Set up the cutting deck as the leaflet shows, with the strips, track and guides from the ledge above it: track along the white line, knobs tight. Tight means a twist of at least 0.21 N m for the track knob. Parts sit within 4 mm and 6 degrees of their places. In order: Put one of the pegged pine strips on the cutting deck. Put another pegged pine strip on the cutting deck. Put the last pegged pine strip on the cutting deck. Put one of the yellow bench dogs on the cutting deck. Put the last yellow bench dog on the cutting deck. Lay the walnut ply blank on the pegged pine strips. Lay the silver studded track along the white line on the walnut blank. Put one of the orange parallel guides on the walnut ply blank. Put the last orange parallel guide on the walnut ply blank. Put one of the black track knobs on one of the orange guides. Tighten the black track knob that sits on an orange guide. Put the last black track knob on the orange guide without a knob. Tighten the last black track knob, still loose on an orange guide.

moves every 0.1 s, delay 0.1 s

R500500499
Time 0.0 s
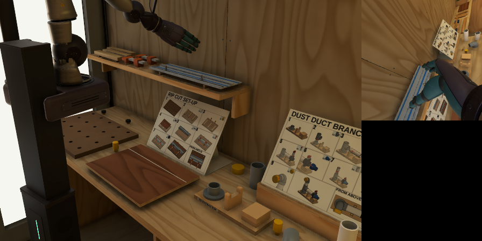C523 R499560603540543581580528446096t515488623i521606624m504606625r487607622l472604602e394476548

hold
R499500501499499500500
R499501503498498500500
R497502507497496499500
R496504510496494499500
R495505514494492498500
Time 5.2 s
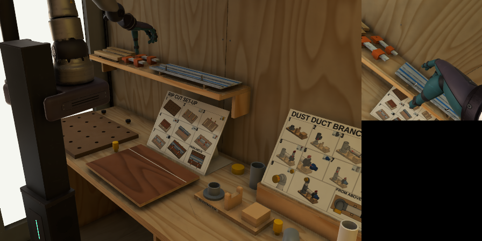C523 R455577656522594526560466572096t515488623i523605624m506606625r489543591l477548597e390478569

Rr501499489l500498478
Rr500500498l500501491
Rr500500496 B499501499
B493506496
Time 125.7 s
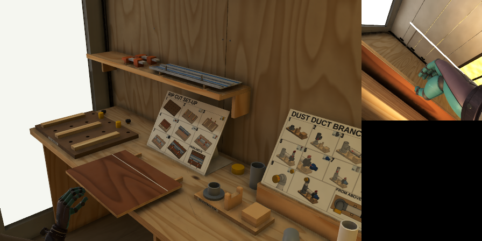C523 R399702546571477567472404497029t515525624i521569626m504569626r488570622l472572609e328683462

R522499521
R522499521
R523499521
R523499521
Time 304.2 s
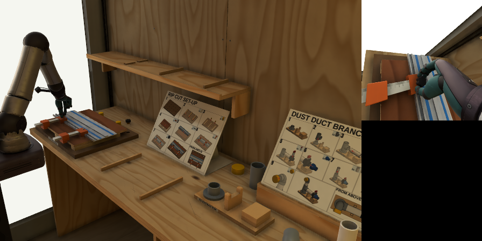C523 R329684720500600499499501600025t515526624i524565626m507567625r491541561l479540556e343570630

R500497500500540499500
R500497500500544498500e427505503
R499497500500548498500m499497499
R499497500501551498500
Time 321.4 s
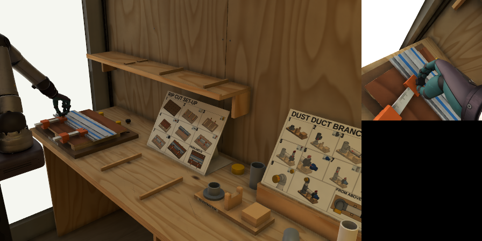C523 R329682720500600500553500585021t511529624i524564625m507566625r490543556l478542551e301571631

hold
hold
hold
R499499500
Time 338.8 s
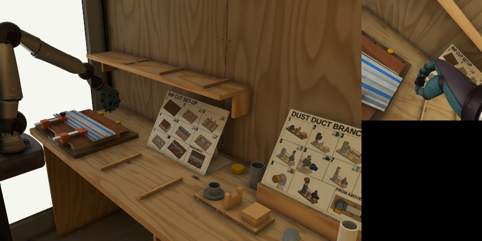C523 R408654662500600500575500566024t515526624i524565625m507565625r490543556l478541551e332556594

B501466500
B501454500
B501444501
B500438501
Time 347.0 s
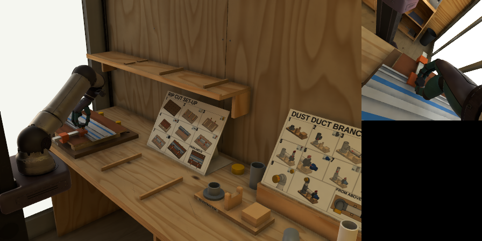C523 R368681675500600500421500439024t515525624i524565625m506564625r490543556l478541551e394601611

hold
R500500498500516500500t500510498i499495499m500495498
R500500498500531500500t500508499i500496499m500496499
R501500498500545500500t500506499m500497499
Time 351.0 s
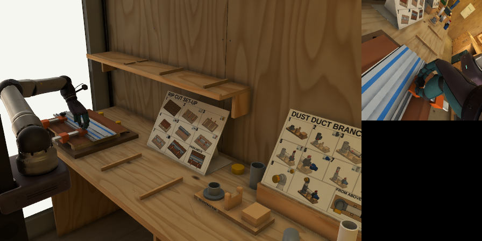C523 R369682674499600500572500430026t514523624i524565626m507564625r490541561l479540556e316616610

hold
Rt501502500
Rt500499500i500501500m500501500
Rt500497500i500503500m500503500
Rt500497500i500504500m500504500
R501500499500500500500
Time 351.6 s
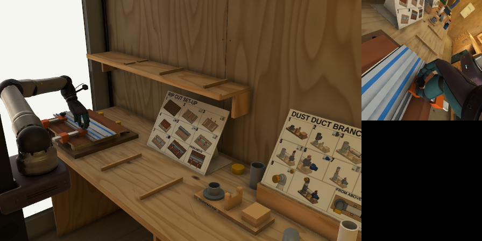C523 R369682674499600500572501430030t514521624i524567625m507566625r490541561l479540556e316616610

hold
hold
R500499498500499500500t501498500i500502500m500502500
R499499499500483500500t501497500i500508500m500508500r500500502l500500502e486498489
R497499501501461500500i500507500m500508500r500499503
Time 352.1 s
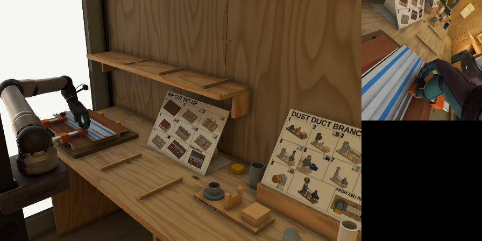C523 R370682674499600500572500430034t514520624i524569626m507568625r490541561l479540556e317616610

R496499501501441500500r500499503
R496498500501429500500r500500502l500500502
R498498498500425500500r500500502
R498498497500423499500
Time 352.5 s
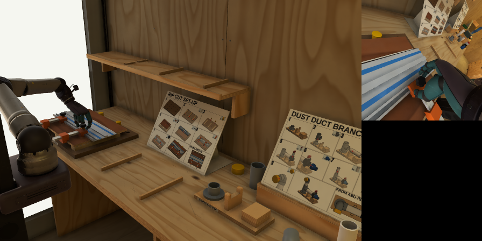C523 R369682675498600500599502483044t515517624i524576626m507576625r490541565l479540558e306605597

R499499497501423499500l500499501
R499500496502423499500
R499499497502431499500
R499498497502441500500e582439492
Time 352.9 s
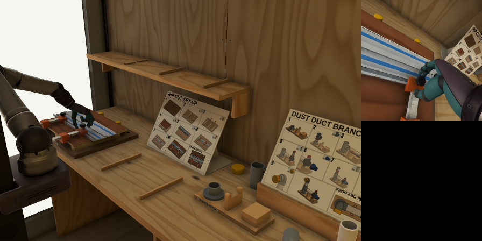C523 R369682675498600498585503553044t515517624i524576626m507576625r490541566l478539560e312589589

R498497498502451500500
R499497499502457500500e587464498
R500496499502460500500e589473498
R501495500502462500500e589481498
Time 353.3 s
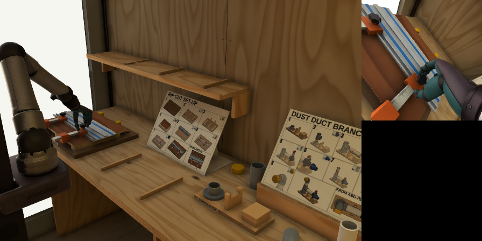C523 R368683674499600497541503591044t515517624i524576626m507576625r490541566l478539560e338572587

R501495499502464501500e586489497
R501495500502465501500e582496497
R501495499502461501500e579504498
R501495500502454501500e578511500
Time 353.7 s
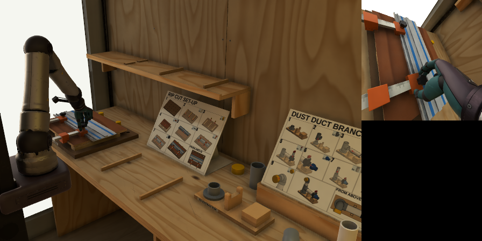C523 R369683674500600498502502600044t515517624i524576626m507576625r490541566l478539560e364567586

R501496500502447502500
R502496501502438502500
R502496501502431502500
R503496501501427502500e548542527
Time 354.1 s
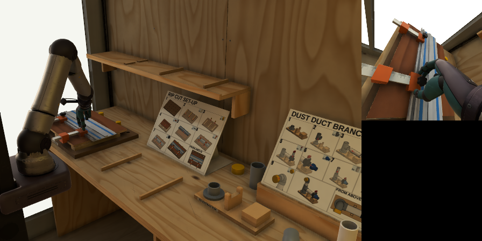C523 R368683674501600499443502582044t515517624i524576626m507576625r490541566l478539560e392574588

R503497500501425502500e533548536
R504498500500424502500
R503499500500423501500t500501500i500499500
R502499499500423501500t501504500i500498500m500498500r500500499l501500499
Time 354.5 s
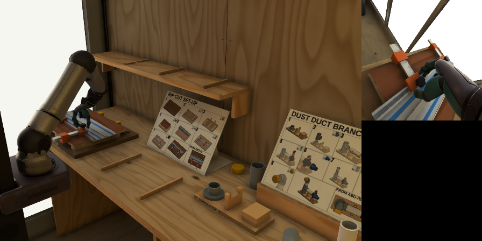C523 R369682675501600500403501525044t515517624i524576626m507576625r490541566l478539560e399585595

R500500498499426501500t500502500r499500500l501500500
R499499498499444501500t500504500i500498500r500500499l500500499
R500499498499467500500t499500500i500499500r500500501l500500501
Rt500499500
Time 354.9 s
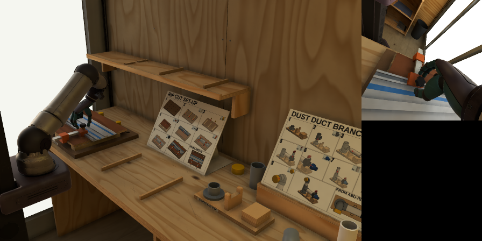C523 R369682675499600501414500449040t515519624i524574626m507574625r490540566l479539559e397601609

Rt500499500i500501500
hold
hold
R499498499l500500499
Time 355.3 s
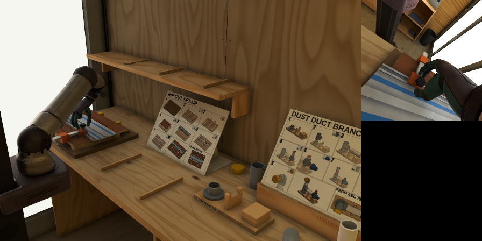C523 R369682675499600500421500439040t515519624i524574626m507574625r490540567l479539560e395603611

R499497499t500505500i500495500m500495500
hold
Rt500505500i500494500m500495500
Rt500505500i500494500m500495500
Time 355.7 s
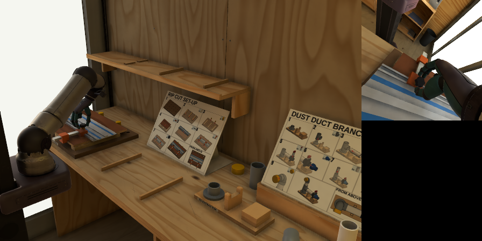C523 R369681675500600500421500439032t515523624i524570626m507570625r490540567l479539559e395603611

Ri500494500m500495500
Rt500499500i500494500m500495500
Rt500502500i500499500m499500500
Rt500506499i500498499m500499499r500500498l500500499
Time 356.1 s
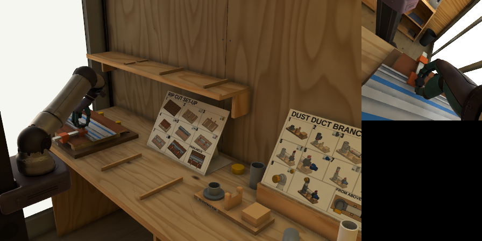C523 R369681675500600500421499439027t515524625i524565626m507566626r490540567l479539559e395603611

R501499499500502499500r500500497l500501498
R501499498500515499500i500497499m500498499
R500498498500531500500r500500497l501501498
R501498498500544500500t501505499
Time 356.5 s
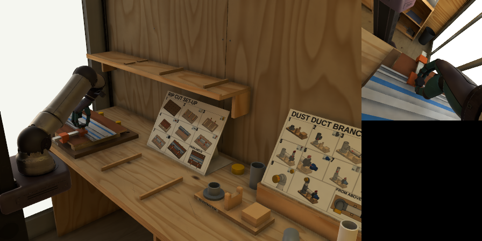C523 R369681675500600500417500445025t514525625i524566626m506566625r490540564l478540557e395602611

R501498498500550500500e514467470
R501499498500552500500
R501499498500553500500
R501499498500553500500
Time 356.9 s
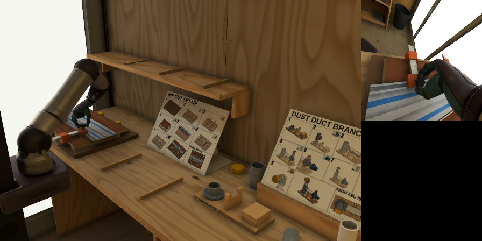C523 R369681675501600499400501501025t514526625i524565625m506566625r490540562l479540556e400590600

R501499497500553500500
R501499497501553500500t503505499r500501499l500500499
R501499497501553500500
R502499497501553500500e473469476
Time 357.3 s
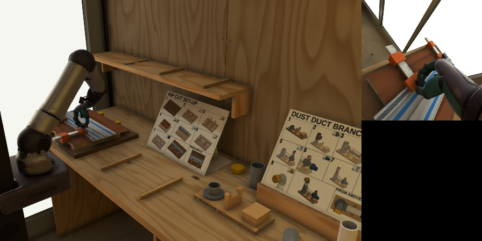C523 R369681675500600499417501555024t514526624i524565625m506567625r490541562l479540556e397579590

R502499497500553500500
R501499498500553500500
R501500498500552499500
R501500498501548499500
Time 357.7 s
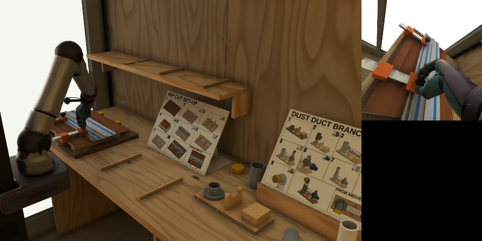C523 R369682675499600499453501588024t515527624i525566626m506567625r490541561l479540555e389573586

R501500497501544499500
R501500497501540499500e427492500
R501500497500538499500
R501500498500536499500e418505501
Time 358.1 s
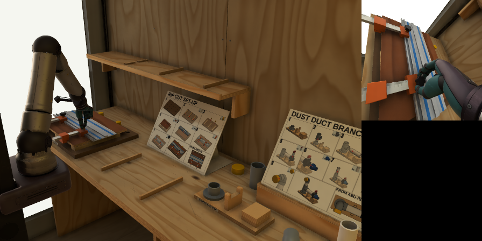C523 R369682675499600499499501600024t516528624i525566626m506567625r490541561l479540555e369567585

R500500498500536499500
R501500498500539499500e410522500
R501500498500542499500
R501499498499546498500
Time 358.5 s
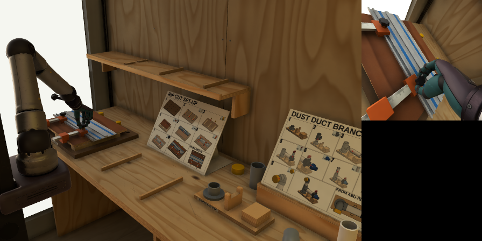C523 R369682675498600499539501592024t517528624i525567626m506567625r490541561l479540555e344570586

R501499498500550498500
R500498498500552498500t498503500i498495499
R500498499500553498500
R500498499500553498500
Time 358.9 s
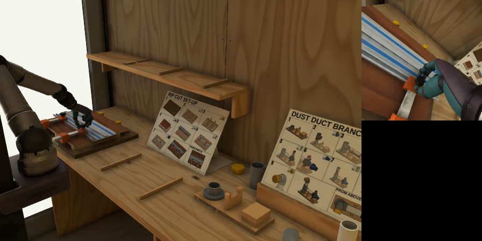C523 R369682674498600500584501554025t516526625i524566626m506566625r490541561l479540555e311589588

R500499499499552498500
R499499498499552498500
R500500498499552499500
R500500498500553499500
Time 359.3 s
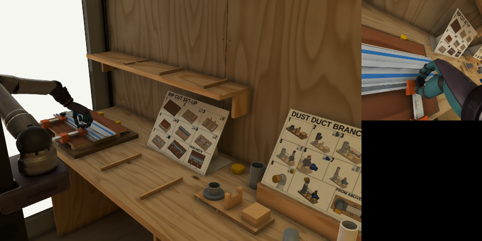C523 R369681675500600500600500507025t515526625i524566626m506565625r490541561l479540555e304602592

R500500499500553500500
R500500499500553500500
R501500499499551500500
R501500498499538500500
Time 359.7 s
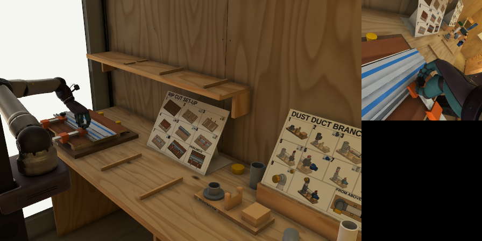C523 R369682675501600501584500446025t514526625i524566626m506565625r490541561l479540555e311615606

Rt503505499m500499500
R500499498
hold
hold
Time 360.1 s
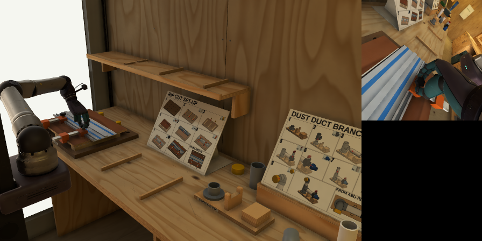C523 R369682674501600500572499431025t514525625i524565626m506565625r490541561l479540555e315617610

hold
Rt502505499i500498499
Rt501502500i500499500
Rt500499500i500501500m500501500
Rt500497500i500503500m500503500
Rt500496500i500504500m500505500
hold
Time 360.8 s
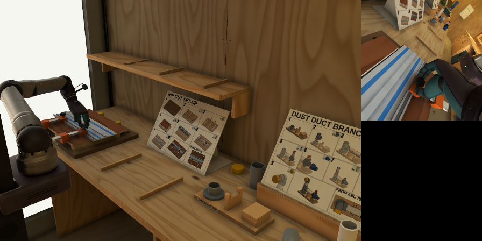C523 R369681674500600499572499431029t514523625i524567625m506567625r490541561l479540555e316617610

Rt500499500i500503500r500500501l500500501
Rr500500502l500500502
R500499499500498500500t501498500i500504500m500504501r500499503
R499500500500480501500t501496500i500506500m500506501r500499503l500500502
R497500501500457501500m500505500e470486470
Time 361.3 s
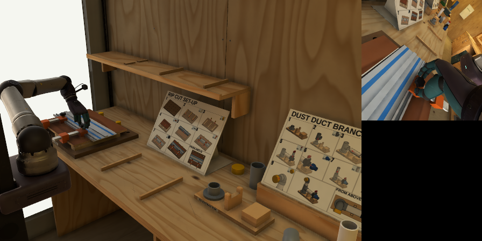C523 R369682674500600499572499431035t515521625i524571626m506571625r490541563l478540557e316617610

R496499500501437501500r500500502
R496498499501428500500l500499501
R498497497501424499500
R499498497501423499500
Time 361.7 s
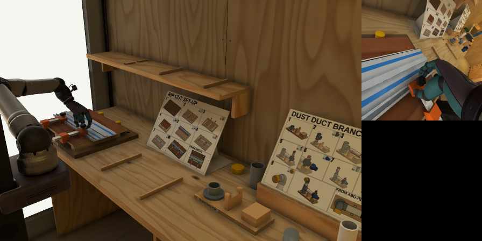C523 R368682675498600500597502478044t515517625i524577626m506576625r490540566l478540558e307610600

R500499496501423499500l501500501
R500500496501424499500
R500499497502433499500
R499497498502443499500
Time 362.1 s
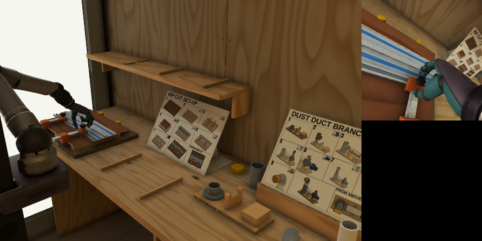C523 R368682674498600498583502556044t515517625i524577626m506576625r490540566l479539560e312589588

R499496499502452500500e587453496
R499496499502457500500e588465498
R500496499502461500500e589474498
R501495499502463500500e589482498
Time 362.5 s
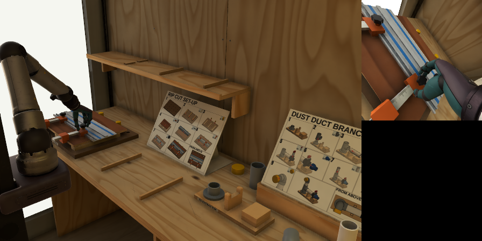C523 R368683674500600498538502592044t515517625i524577626m506576625r490540566l479539560e339572586

R501494499502464501500e587490497
R501494500502464501500e581497497
R502495500501460501500e579505499
R502495501501453501500e577513501
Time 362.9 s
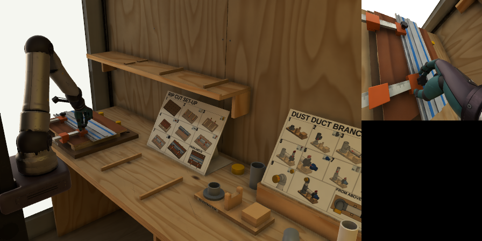C523 R368683674501600498500502600044t515517625i524577626m506576625r490540566l479539560e365567585

R502496501501445501500e574520505
R502495501502437502500e568529512
R502496501502430502500e558536521
R503496501501426503500e545543530
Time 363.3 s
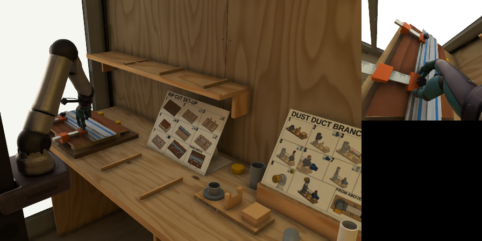C523 R369682674502600498447503585044t515517625i524577626m506576625r490540566l479539560e387572586

R504498501501424502500
R504498501500423502500
R503499500500423501500t500503499i500499500
R501499499499423501500t500505499i499497500m500498500r500500498l500500498
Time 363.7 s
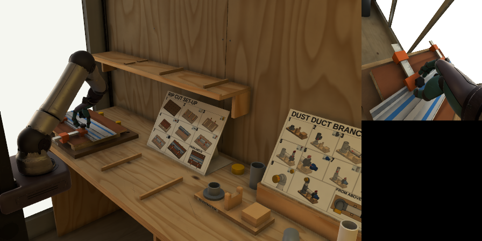C523 R369682675501600500402501521044t515517625i524577626m506576625r490540566l479539560e399585596

R499500498499429500500t500502500i500499500m500499500r499500500l500499500
R499500498499449500500t500503500i500498500m500498500r500500499l500500499
R500499498499471500500t500499500m500499500r500500501l500500501
hold
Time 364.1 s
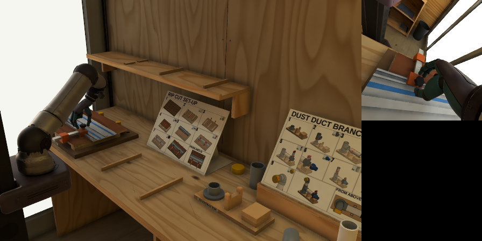C523 R368682675500600500415500447039t515521624i524575626m506575625r490540566l479539559e396600610

hold
Ri500501500m500501500
hold
hold
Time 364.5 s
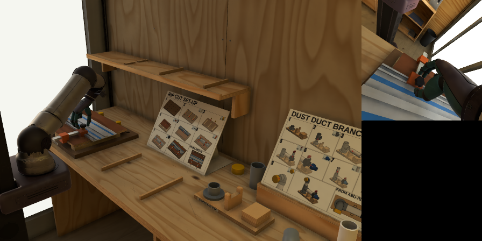C523 R369682675500600500421500438039t515520624i524574626m506574625r490540566l479539560e394603612

R500499498
R500498498t500504500i500494500m500495500
hold
Rt500504500i500494500m500495500
Rt500504500i500494500m500495500
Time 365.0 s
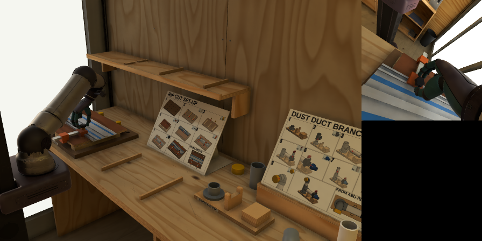C523 R369681675500600499421500439032t516523624i524569626m506570625r490540566l479539560e394602612

Ri500494500m500495500
Rt499499500i500494500m500495500
R500499498501504500500i500499499m500495500
R501499498501517500500t500502500i499497499m500499500
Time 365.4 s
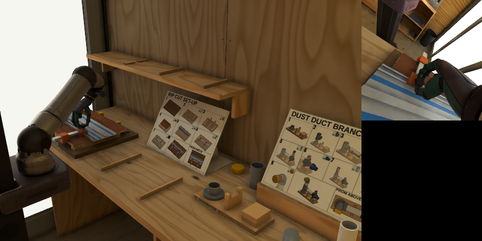C523 R369681675500600499421499439027t515523624i524565626m506565625r490540566l479539560e394602612

R501499499501533500500t500506499i499497499r500500498l500500498
R501499499500545500500t500505499i499496499m500499499r500500497
R501499499500550500500l500500497e512467470
R501499499500552500500r500500498l500501498
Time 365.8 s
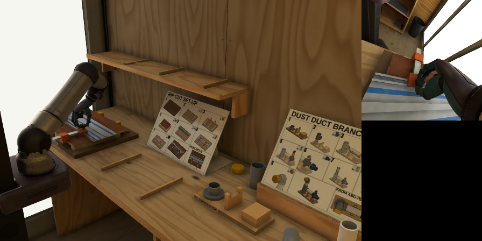C523 R369681675500600500405500468025t514525624i524565625m506566626r490540564l479539558e398598607

R501499498500553500500t501503500r500501498
R501499498500553500500
R501499498501553500500
R501499498501552500500
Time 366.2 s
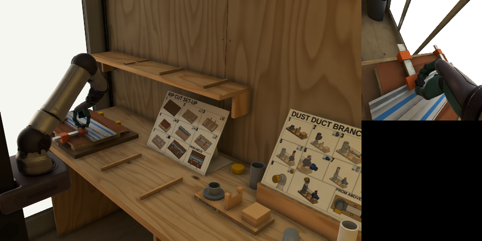C523 R369682675500600499405501531025t514525624i524564625m506566625r490541562l478540556e399584595

R502499498501552500500
R502499498501552500500
R501499498501553500500
R501499498500553500500
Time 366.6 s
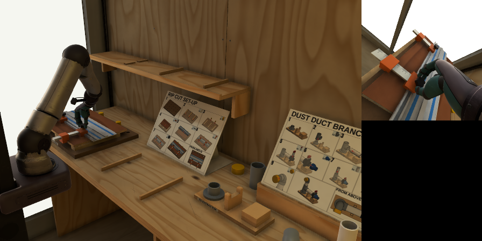C523 R369682675500600499431500573025t514525624i524565625m506566625r490541562l478540556e395576588

R501500498500552500500
R501500498500547499500
R501500498501543499500
R501500498501539499500t502502499e424493500
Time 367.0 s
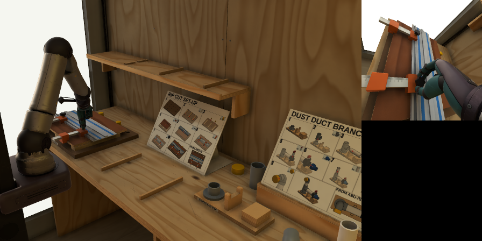C523 R369682675500600499480501598025t514526624i524565625m506566625r490541562l478540556e380569585

R500500498501537499500e420500500
R500500498500536499500
R500500498500536499500t500502500e410515501
R500500498499539499500e405524500
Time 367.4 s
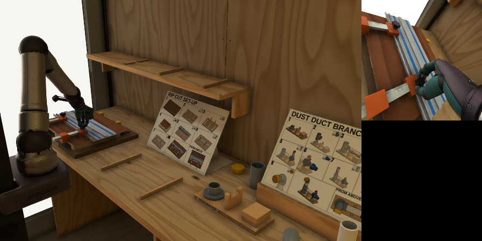C523 R369682675499600500520500598025t516526624i524565625m506566625r490541562l478540556e357568586

R500500498499542499500
R500499498499546498500
R499498498500549498500
R499498498500551498500
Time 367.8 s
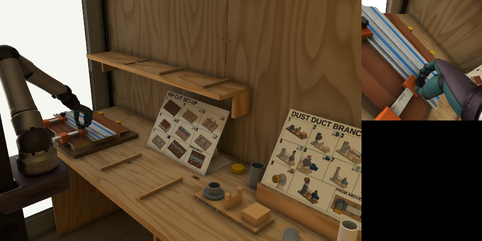C523 R370682675498600500567501574025t516525624i524565625m506565625r490541562l478540556e321581587

R498498498500552498500
R499499499500553498500
R499499499499553498500
R499499499499553499500
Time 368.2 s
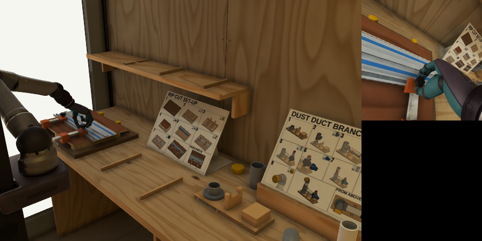C523 R369682675499600500594500533025t515525624i524565625m506565625r490541562l478540556e306596589

R500499499500553500500
R500499499500552500500
R500499499500552500500
R500499499499552500500
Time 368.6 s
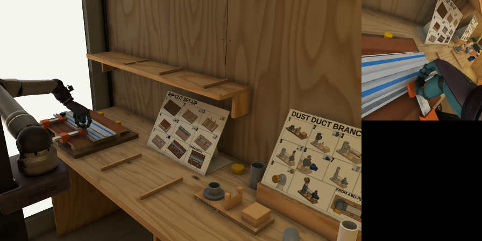C523 R369682675500600501597500476025t514525624i524565625m506565625r490541562l478540556e305610598

R500499499499550500500
R500499499499537500500
hold
hold
